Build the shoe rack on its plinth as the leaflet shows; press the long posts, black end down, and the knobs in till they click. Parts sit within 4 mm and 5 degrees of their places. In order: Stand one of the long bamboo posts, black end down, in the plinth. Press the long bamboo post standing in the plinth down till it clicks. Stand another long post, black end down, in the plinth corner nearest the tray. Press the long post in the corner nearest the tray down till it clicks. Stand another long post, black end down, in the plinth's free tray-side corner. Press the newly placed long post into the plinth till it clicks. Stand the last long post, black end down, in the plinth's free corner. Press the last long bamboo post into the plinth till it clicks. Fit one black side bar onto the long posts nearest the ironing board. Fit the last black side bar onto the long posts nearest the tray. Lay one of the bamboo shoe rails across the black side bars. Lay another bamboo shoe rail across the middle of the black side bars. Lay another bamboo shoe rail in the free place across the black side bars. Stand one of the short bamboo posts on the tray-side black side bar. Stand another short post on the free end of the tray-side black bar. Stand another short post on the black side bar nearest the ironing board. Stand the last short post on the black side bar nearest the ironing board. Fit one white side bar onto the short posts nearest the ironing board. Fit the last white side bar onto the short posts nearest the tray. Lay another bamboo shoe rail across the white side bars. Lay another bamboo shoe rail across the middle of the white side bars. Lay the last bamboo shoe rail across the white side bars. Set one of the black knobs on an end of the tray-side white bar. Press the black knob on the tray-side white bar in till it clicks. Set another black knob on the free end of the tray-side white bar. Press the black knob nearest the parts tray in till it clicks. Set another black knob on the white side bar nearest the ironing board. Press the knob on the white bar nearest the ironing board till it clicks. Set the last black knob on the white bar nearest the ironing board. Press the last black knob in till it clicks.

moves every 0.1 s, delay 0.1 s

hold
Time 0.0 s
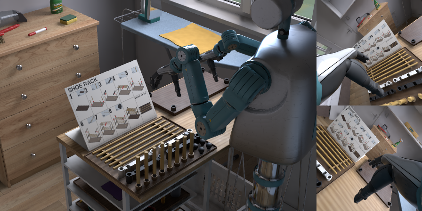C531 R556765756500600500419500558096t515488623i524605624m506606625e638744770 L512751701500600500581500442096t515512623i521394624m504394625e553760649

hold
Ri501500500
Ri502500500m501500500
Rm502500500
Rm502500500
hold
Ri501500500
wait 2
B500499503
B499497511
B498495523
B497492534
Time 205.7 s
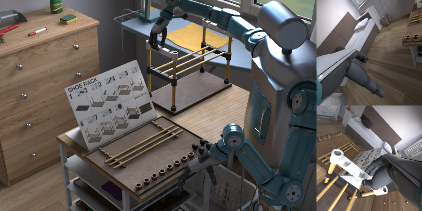C531 R503754810500600495426496432019t515529624i524562626m507563625e585720810 L538778586500600500598500518096t515512623i521394624m504394625e612780581

Rt500496500i500503500m500503500
Rt500498500i500505500m500503500
R500495499
R500488499t500503500i499499499m500498500
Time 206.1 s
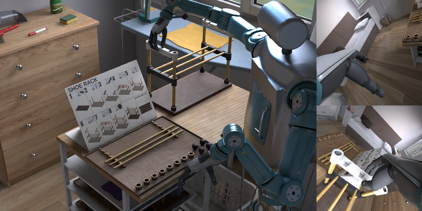C531 R504754810500600495426496432025t515526624i524567626m507566625e585720810 L538778586500600500598500518096t515512623i521394624m504394625e612780581

R498483495500502500500t501505499i499495499
R495482489501505500500t500502500i500497500m500499500
R492486480501508500500t500504499i500498499m499499499
R490492472500511500500t500500501i500501500m499500500
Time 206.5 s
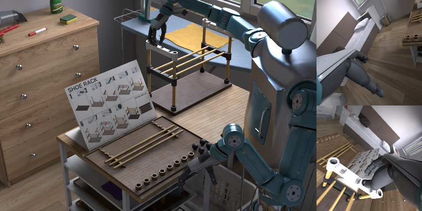C531 R502747806500600495423497436020t515529624i524564625m507565625e584719810 L538778586500600500598500518096t515512623i521394624m504394625e612780581

R489503465500514500500i500501500
R488514461500517500500t500499500
R489525458500519500500
R491533456501521500500
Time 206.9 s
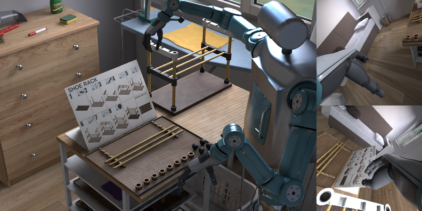C531 R497749791499600496411498455020t515530624i524564625m506565625e586719811 L538778586500600500598500518096t515512623i521394624m504394625e612780581

R492537455500523500500
R493539455500523500500
R493540455500523500500e478509491
R492540455500523500500
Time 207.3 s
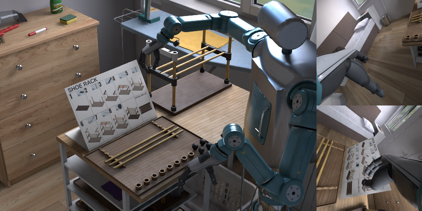C531 R494766771499600498401499487020t515530624i524564625m506565625e584722810 L538778586500600500598500518096t515512623i521394624m504394625e612780581

R492539455500523500500
R493541456500524500500
R492540456500524500500
R492540456500523500500
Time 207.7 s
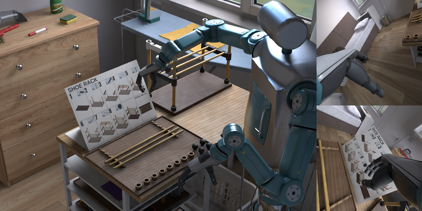C531 R490783752499600499402499522020t515530624i524564625m506565625e569729801 L538778586500600500598500518096t515512623i521394624m504394625e612780581

R493540456500523500500
R493541457500523500500e467527450
R494542458501522500500
R494541461501520500500
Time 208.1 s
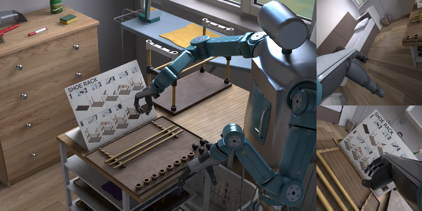C531 R487801733499600499416500554020t515530624i524564625m506565625e553742782 L538778586500600500598500518096t515512623i521394624m504394625e612780581

R495539469500516499500
R497535478500511500500
R498527487500507500500
R499519494
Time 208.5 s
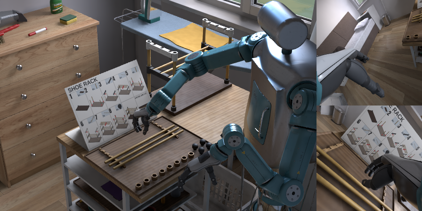C531 R485818721500600500429500570020t515529624i524564625m506565625e547753761 L538778586500600500598500518096t515512623i521394624m504394625e612780581

R499512498
R500506499
R500502500500501501500
hold
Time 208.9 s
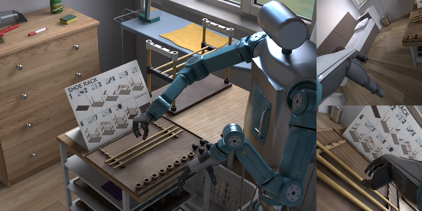C531 R485822720500600500430500572020t515529624i524564625m506565625e547755757 L538778586500600500598500518096t515512623i521394624m504394625e612780581

R500500500500500500500
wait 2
R499503501
R499507502
R500511502
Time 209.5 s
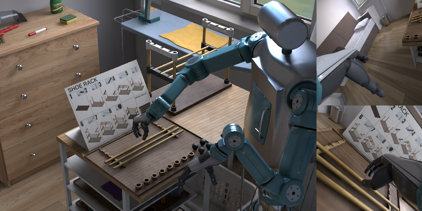C531 R485822720500600500431500572020t515529624i524564625m506565625e547756757 L538778586500600500598500518096t515512623i521394624m504394625e612780581

R500514501
R500514501e500502495
R500512500t500502500i500498500m501497500
R500507499t500504500i500496500m501495500
